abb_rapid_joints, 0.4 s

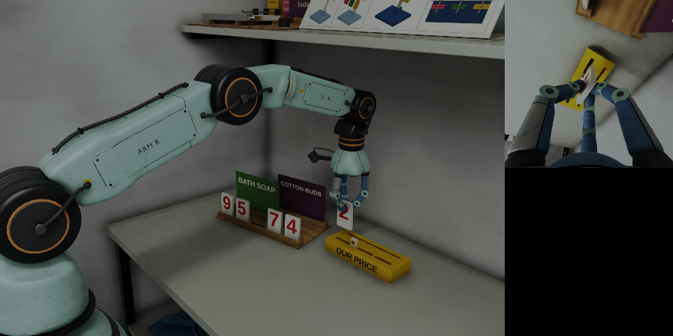R joints 21 58 44 2 72 -4, 646 -239 989, 2 0 -100, 95 -30 2, 3, tips 0 -14 147, 5 4 146, -6 4 144. Torso joints 315. Base. Camera -326 -605 1451, 78 52 -34, 55 -83 0
MoveAbsJ [20.5,58.3,43.8,2.4,72.4,-3.6], vmax, fine, tool0;
g_MoveTo 2.8;
Set_thumb [0.0,-14.4,146.5];
Set_index [4.9,3.9,145.6];
Set_middle [-6.3,4.2,144.2];
Set_torso [314.8];
Set_base [0.0,0.0,0.0];

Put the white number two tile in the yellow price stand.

MoveAbsJ [20.5,58.1,45.1,2.4,70.8,-3.7], vmax, fine, tool0;
g_MoveTo 2.2;
Set_thumb [0.0,3.1,137.0];
Set_index [-11.3,-9.9,131.6];
Set_middle [9.2,-5.2,133.3];
Set_base [-0.2,0.0,0.0];
